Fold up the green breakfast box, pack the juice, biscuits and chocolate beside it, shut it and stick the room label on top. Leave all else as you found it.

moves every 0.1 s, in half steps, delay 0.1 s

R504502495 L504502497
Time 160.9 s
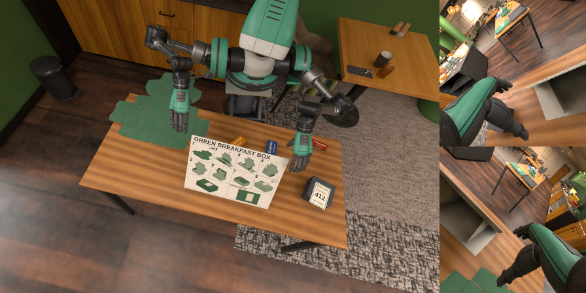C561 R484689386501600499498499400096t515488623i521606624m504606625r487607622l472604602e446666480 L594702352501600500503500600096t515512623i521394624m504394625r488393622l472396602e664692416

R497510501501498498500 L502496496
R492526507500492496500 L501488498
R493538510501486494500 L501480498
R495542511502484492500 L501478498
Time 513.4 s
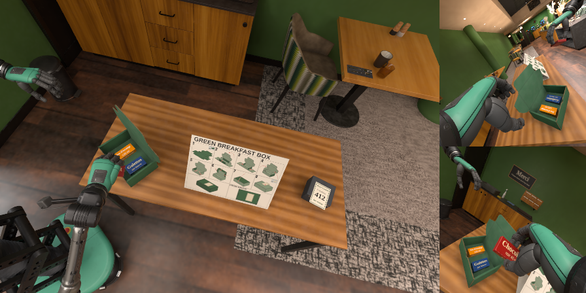C561 R424676321488590542507458591035t514521625i520571625m504571625r487567621l472568610e406694218 L354677393542590487409542495060t515491625i521416626m504416625r488416622l473413609e237668372

R502554501e505546494 L502556501e505564503
R500546500e506544496 L500546500e504558502
R498540499e507542499 L498538499e503552504
R498536499e509542500 L500536500e503548504
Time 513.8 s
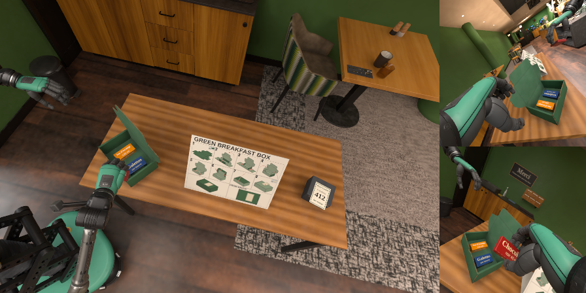C561 R425687321487590542508459591035t514521625i520571625m504571625r487567621l472568610e407704217 L354688394542590487409541495060t515491625i521416626m504416625r488416622l473413609e238681372

R501540498e509542500 L500542500e503550504
R503538499e510542498 L500540500e503552504
R500538500e510542498 L501540498e503552504
R498538499e510542498 L501538498e505552504
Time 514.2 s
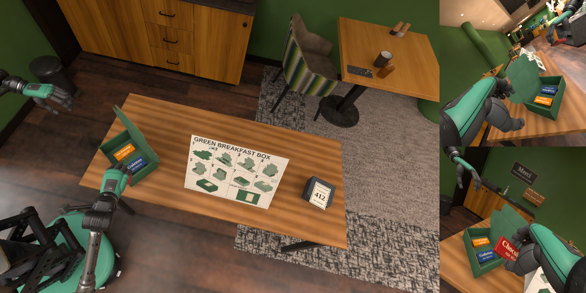C561 R425696321488590542508459591035t514521625i520571625m504571625r487567621l472568610e408713216 L354698394542590487409541495060t515491625i521416626m504416625r488416622l473413609e238692373

R498536499e510540498 L498534499e505554504
R498526499e513536500 L496526498e506554505
R498510499501500498500e514526502 L496512498501500498500e508546506
R499498497m500496499r500501501e509510500 L499500497e507528503
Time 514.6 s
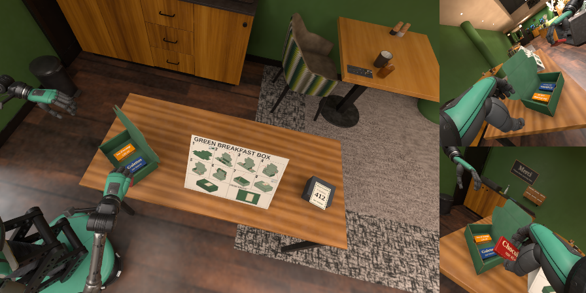C561 R425703321488590542507459591035t514521625i520571625m504571625r487567621l472568610e411722216 L354705393542590487409542495060t515491625i521416626m504416625r488416622l473413609e239704374

R499496497
hold
Rt501511498r500499500
hold
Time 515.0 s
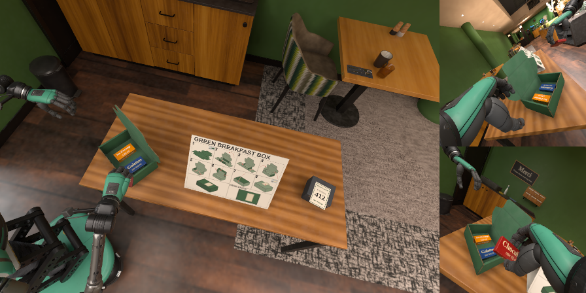C561 R424702320488590542507458591035t514521625i520572625m504572625r487568622l472568610e412723216 L354704393543589487410542495060t515491625i521416626m504416625r488416622l473413609e240707375

R498508510497494496500
R492520531494482490500
R487530547489472486500
R486534553488468483500
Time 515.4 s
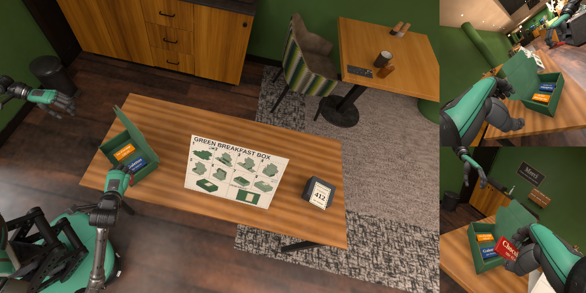C561 R423705325489592538497461592035t514521625i520572625m504572625r487567622l472568610e413723219 L354704393543590487410542495060t515491625i521416626m504416625r488416622l473413609e240707375

R486534553488468483500
R487532551488468483500
R487532551488468483500
R484534552488470483500
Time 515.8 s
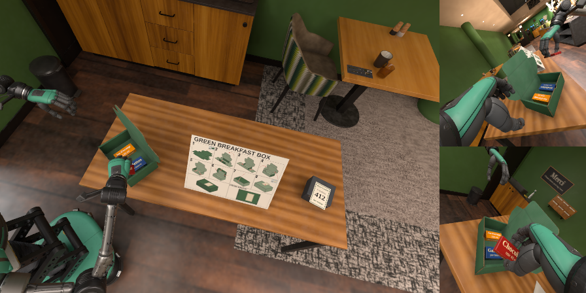C561 R421713336493596527470472591035t514521625i520572625m504572625r487567622l472568610e416721233 L354704393543590487410542495060t515491625i521416626m504416625r488416622l473413609e240707375

R484536552489470481500
R487536551489470481500
R489540555486468482500
R490546557488468483500
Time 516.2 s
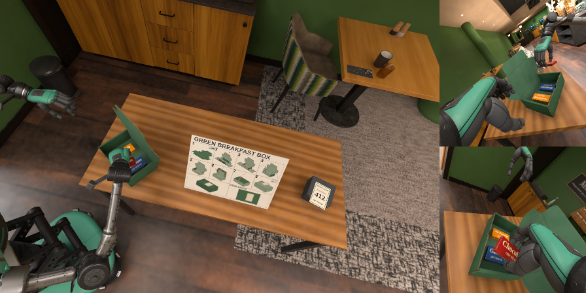C561 R418721347501599517447486584035t514521625i520572625m504572625r487567622l472568610e416718248 L354704393543590487410542495060t515491625i521416626m504416625r488416622l473413609e240707375

R496554556490472484500
R503564550491478487500
R507570537495486491500
R507574519498494495500
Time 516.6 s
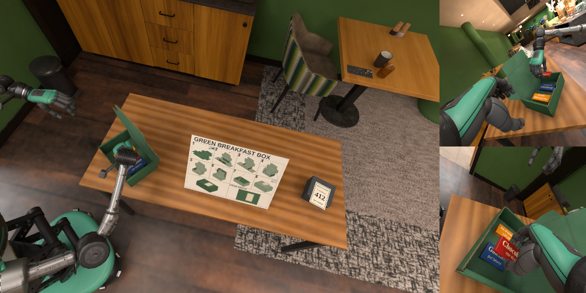C561 R418734359509599510431499572035t514521625i520572625m504572625r487567622l472568610e413714262 L354704393543590487410542495060t515491625i521416626m504416625r488416622l473413609e240707375

R506570507501498498500
R502562501
R500552500
R498540499
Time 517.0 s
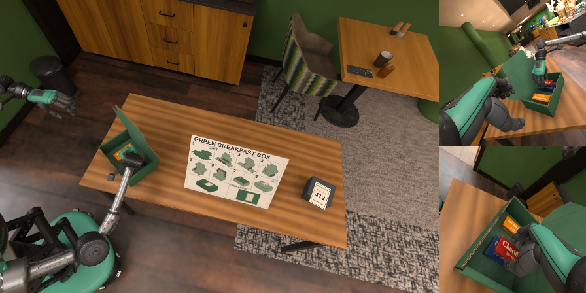C561 R419748360510599510429500571035t514521625i520572625m504572625r487567622l472568610e410719264 L354704393543590487410542495060t515491625i521416626m504416625r488416622l473413609e240707375

R498524499
hold
R501504498
hold
